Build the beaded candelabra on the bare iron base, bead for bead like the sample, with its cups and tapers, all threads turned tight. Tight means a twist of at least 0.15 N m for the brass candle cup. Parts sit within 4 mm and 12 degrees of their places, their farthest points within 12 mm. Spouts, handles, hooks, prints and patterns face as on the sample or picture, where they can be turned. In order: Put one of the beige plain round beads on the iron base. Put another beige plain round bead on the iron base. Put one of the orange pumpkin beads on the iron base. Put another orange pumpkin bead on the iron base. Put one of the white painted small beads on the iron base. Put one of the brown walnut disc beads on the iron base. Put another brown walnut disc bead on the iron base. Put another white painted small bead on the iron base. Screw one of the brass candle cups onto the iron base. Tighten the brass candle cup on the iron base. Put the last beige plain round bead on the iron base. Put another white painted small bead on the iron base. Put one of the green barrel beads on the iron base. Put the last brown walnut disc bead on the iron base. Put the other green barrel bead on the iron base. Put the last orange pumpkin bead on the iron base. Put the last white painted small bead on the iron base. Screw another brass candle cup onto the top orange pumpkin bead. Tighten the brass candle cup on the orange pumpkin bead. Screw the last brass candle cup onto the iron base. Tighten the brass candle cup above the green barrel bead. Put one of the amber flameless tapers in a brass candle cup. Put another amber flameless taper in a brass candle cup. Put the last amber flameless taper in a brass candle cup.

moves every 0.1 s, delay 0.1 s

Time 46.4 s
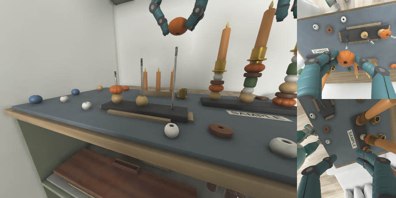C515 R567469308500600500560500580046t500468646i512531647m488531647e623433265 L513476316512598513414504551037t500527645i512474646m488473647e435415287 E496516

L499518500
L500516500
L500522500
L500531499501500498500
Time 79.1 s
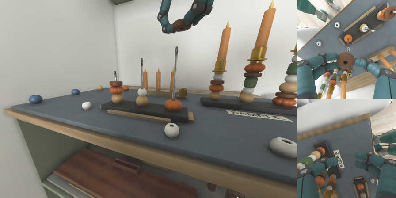C515 R588489292500600500446500416036t500473629i512526630m488526630e636450238 L514476316512599505446503584034t500526629i512474630m488474630e436420290 E496516

hold
hold
L499508500
L498515499
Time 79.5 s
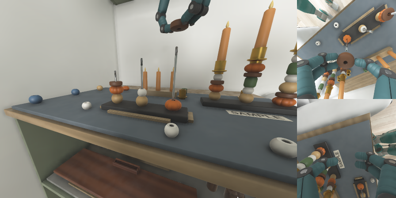C515 R588489292500600500446500416036t500473629i512526630m488526630e636450238 L514476317512599505445502584034t500526629i512474630m488474630e436421290 E496516

L498520499
L499520499
L499520499
L500519500500500498500
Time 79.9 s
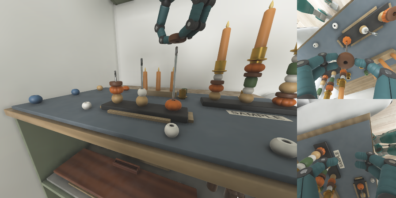C515 R588489292500600500446500416036t500473629i512526630m488526630e636450238 L513485316511599505445502584034t500526629i512474630m488474630e435424292 E496516

L500524500501501494500
L499532501501501489500
L499538500501501486500
L499541500501501487500
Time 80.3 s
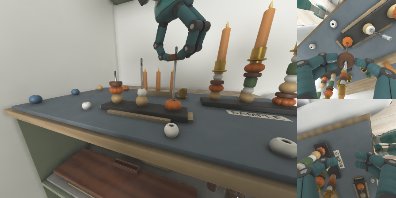C515 R588489292500600500446500416036t500473629i512526630m488526630e636450238 L514497317522597506447507584034t500526629i512474630m488474630e427431295 E496516

L499541499501501492500
L500539499i500502499e499516506
L500529500t500498500
L500517500
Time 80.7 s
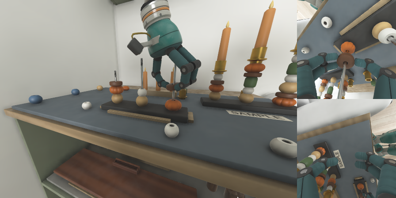C515 R588489292500600500446500416036t500473629i512526630m488526630e636450238 L514514316532595507449511585034t500526629i512474630m488474630e425439298 E496516

L500508499t500499500i500501500m500501500
Lt500501500i500499501m500499500
L500500500t500503500i500497501m500498500
Lt500504500i500496500m500496500
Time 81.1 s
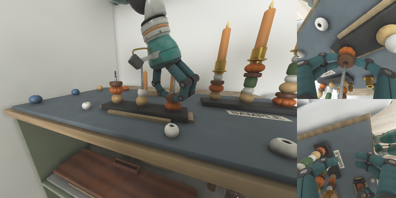C515 R588489292500600500446500416036t500473629i512526630m488526630e636450238 L514517316532595507449511585035t500526630i512474630m488474631e425440298 E496516

Lt500504500
Li500498500
Lt500502500
hold
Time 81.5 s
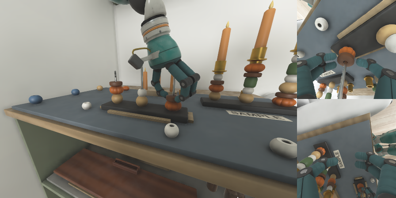C515 R588489292500600500446500416036t500473629i512526630m488526630e636450238 L514517316532595507449511585044t500531629i512470630m488470631e425440298 E496516

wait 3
L500495500
L500488500
L500478500
L500473500
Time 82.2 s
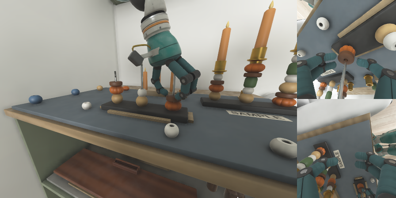C515 R588489292500600500446500416036t500473629i512526630m488526630e636450238 L514513316532595507448511585044t500531630i512470630m488470631e424438297 E496516

L500476500
L500484500
L500492501
hold
